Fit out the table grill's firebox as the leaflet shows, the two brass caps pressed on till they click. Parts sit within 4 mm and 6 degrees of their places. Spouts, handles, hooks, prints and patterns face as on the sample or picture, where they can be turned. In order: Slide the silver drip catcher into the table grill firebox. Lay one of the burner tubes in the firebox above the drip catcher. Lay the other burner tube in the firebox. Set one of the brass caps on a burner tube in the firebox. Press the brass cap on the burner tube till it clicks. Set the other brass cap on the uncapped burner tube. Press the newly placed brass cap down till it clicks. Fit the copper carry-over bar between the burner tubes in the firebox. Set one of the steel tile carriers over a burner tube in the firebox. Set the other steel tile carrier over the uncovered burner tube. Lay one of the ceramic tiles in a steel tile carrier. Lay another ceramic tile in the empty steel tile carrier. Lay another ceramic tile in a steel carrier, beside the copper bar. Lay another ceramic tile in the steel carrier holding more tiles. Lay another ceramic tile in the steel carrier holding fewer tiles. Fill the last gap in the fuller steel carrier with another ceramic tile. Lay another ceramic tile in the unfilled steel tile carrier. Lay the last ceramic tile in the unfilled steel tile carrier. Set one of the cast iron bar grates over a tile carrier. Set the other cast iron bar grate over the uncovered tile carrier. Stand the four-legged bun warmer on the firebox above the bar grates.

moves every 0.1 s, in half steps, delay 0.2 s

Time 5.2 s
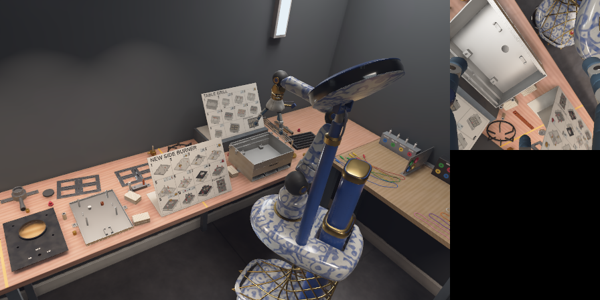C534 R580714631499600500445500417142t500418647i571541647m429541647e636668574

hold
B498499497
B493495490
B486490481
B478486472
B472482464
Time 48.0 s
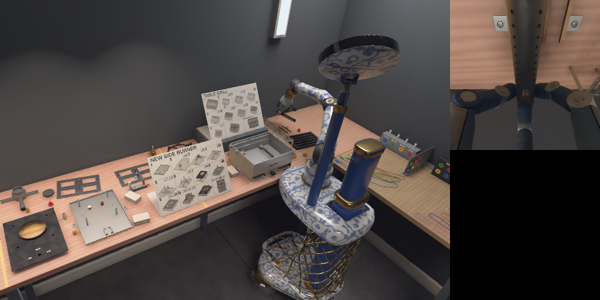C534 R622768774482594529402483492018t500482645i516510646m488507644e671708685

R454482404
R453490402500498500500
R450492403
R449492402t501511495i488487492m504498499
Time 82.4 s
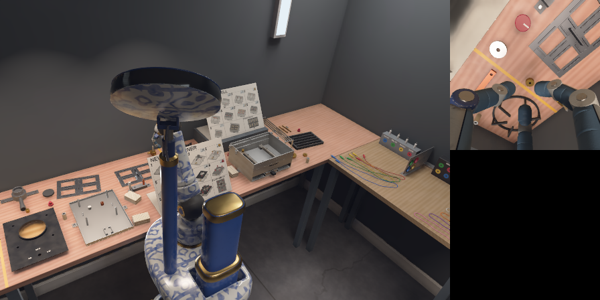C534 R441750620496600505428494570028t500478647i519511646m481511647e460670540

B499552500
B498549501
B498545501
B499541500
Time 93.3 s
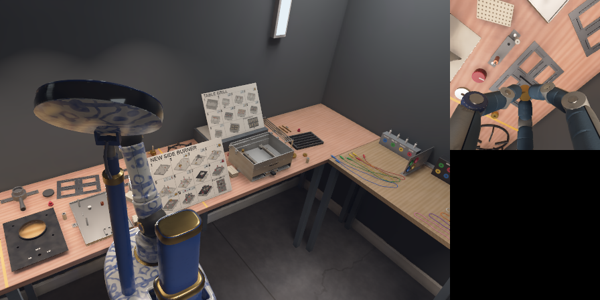C534 R409749596491599508430488570010t500487647i512507646m489506647e430667513

B500450500
B500447500
B500444500
B500442500
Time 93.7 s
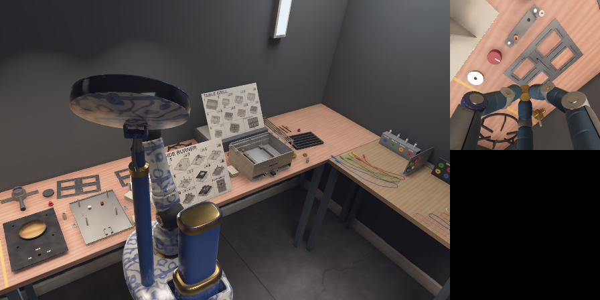C534 R425749606491599508430488570010t500487647i512507646m489506647e447667524

B500440500
B500440500
B500440501
B500442501
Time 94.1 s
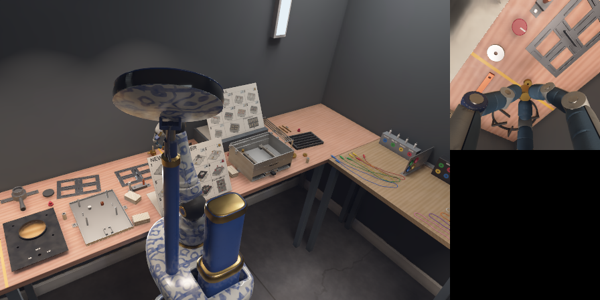C534 R446749620491599508430488570010t500487647i512507646m489506647e468667537

B500444500
B500446500
B500449500
B500454500
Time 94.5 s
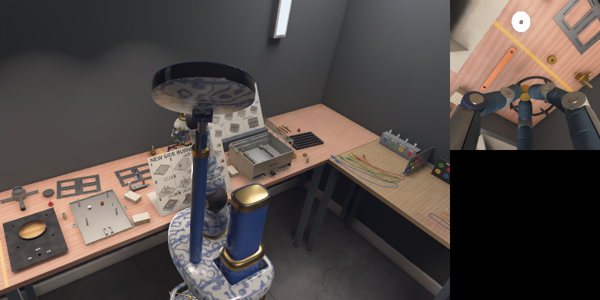C534 R468749634491599508430488570010t500487647i512507646m489506647e489667551

B500458500
B501463500
B501470500
B500476500
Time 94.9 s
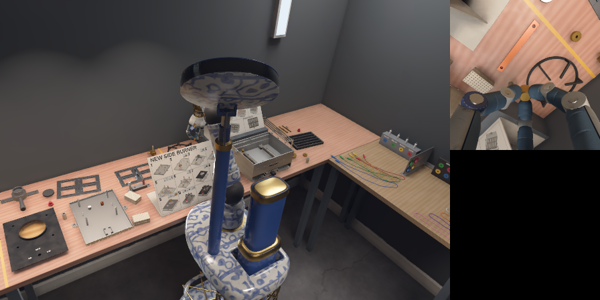C534 R485749645491599508430488570010t500487647i512507646m489506647e507667562

B499482500
B500489500
B500495500
Rm510492494
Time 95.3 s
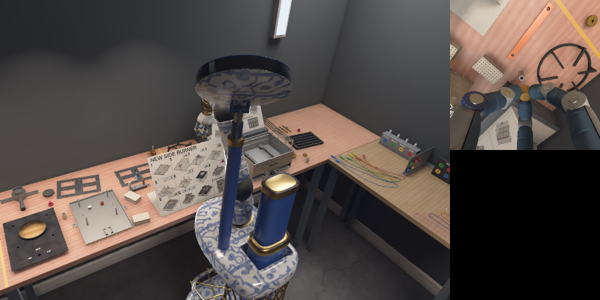C534 R494749651491599508430488570010t500487647i512507646m489506647e516667568

hold
hold
hold
R521502507500502500500
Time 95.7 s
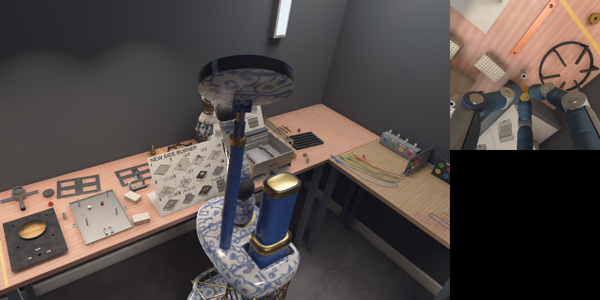C534 R495749652491599508430488570010t500487647i512507646m489506647e517667569

R545504515
R571506526500504500500
R590506533500506500500
R600506536500508500500
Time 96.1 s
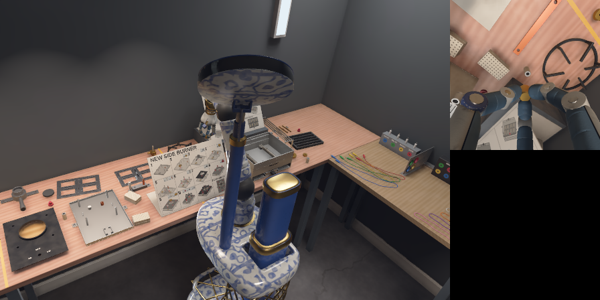C534 R498749653491599508430488571010t500487647i512507646m489506647e518667570

R605508538500508500500
R605508540500508500500
R607508540501508498500
R605508538501508498500
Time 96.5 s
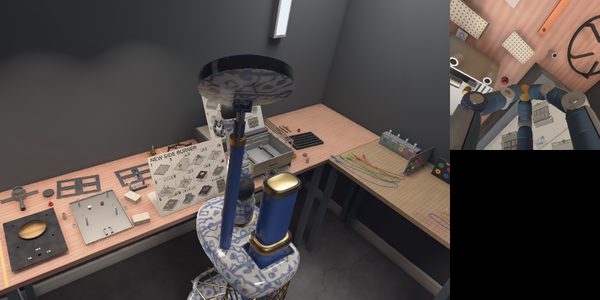C534 R521751661491599508434488574010t500487647i512507646m489506647e523669576

R604510537502508501500
R604510537502508501500
R605508538501508498500
R605508538501508498500i489492493m511492493e537540553
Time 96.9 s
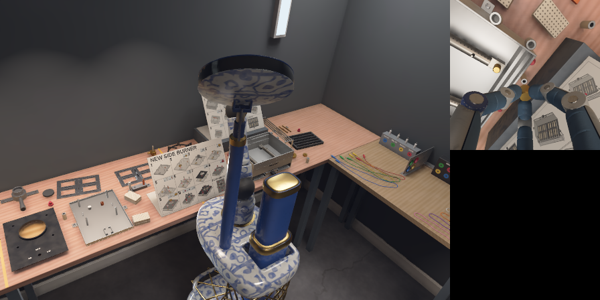C534 R544753669492599509439488578010t500487647i512507646m489506647e529674586

R605508540503508499500m511492494
R599508538502506501500m511492493
R592508533500506500500t500512494i487492492m513491492
R571506526501506498500t500513493i486491491m515490491
